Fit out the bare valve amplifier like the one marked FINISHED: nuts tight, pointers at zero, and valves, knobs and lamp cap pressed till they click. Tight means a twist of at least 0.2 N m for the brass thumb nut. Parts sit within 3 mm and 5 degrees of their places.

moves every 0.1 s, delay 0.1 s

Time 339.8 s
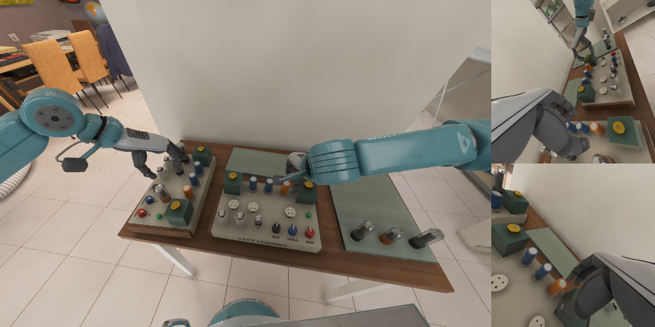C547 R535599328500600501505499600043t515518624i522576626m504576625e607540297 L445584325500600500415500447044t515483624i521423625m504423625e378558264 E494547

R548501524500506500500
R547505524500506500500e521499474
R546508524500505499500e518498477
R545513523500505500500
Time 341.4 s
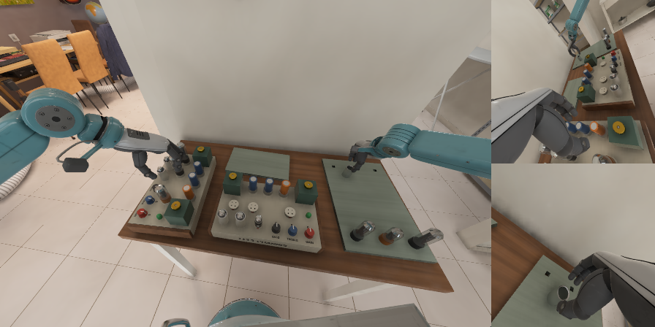C547 R602617363501600500531500595043t515518624i522576626m504576625e624544277 L445585326500600500415500447044t515483624i521423625m504423625e378558265 E494547

hold
hold
R499504500
R499508500t500503500i500497500m500497500
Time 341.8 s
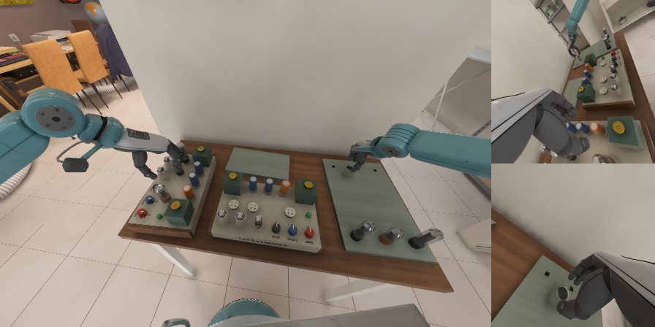C547 R602617363501600500532500595043t515518624i522576626m504576625e624544277 L445585326500600500415500447044t515483624i521423625m504423625e378558265 E494547

R499513499t500506500i500494500m500495500
R499516499m500495500
R500514500501500501500t500505500i500494500m500495500
R500510500t500504500i500494500m500495500
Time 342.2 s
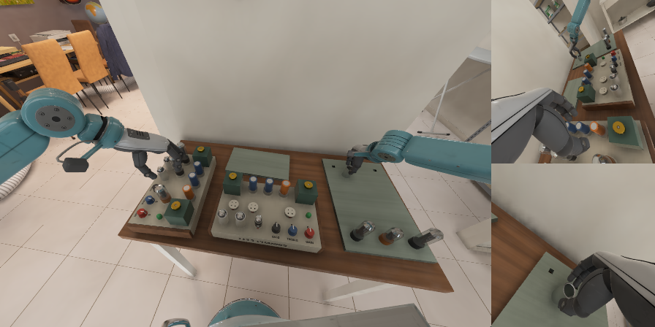C547 R602623363500600500532500595033t515523624i522571626m504571625e623546278 L445585326500600500415500447044t515483624i521423625m504423625e378558265 E494547

Rt500504500i500494500m500495500
R500501500t500504500i500494500m500495500
Rt500501500i500499500m500495500
Rt500503499i499497499m500499499
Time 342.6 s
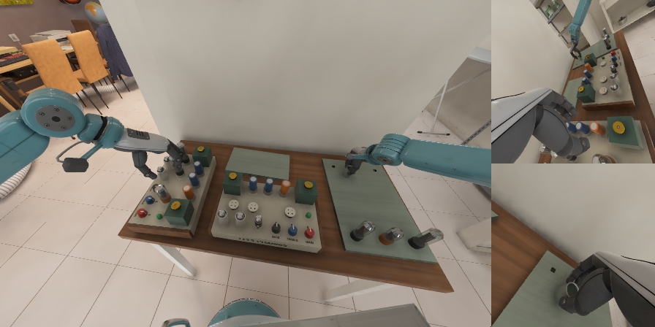C547 R602624363500600501532500595025t515526625i522565626m504566626e623547279 L445585326500600500415500447044t515483624i521423625m504423625e378558265 E494547

Rt500508498i499495498m500499499
Rt501513497i499492498m500498499
R499496499t501510498i500494499
R495491497m500497499
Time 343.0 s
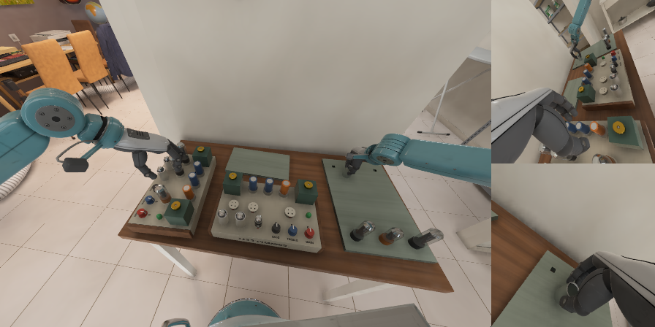C547 R602624363500600500532500595023t515527624i521564625m504566625e623547279 L445585326500600500415500447044t515483624i521423625m504423625e378558265 E494547

R486484492m501496498
R477478486
R467473481500501500500
R461473477t500510498i499493498
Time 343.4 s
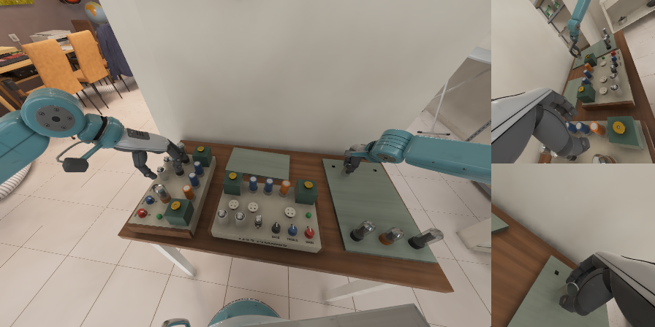C547 R595617359500600501532499595023t516527624i522564626m504566625e624545277 L445585326500600500415500447044t515483624i521423625m504423625e378558265 E494547

R458472475499501500500t500511497m500496499
R458473474t501512497i499492497e497491506
R457472474499501500500t501513497m500495499e494490511
R457473474e492491514
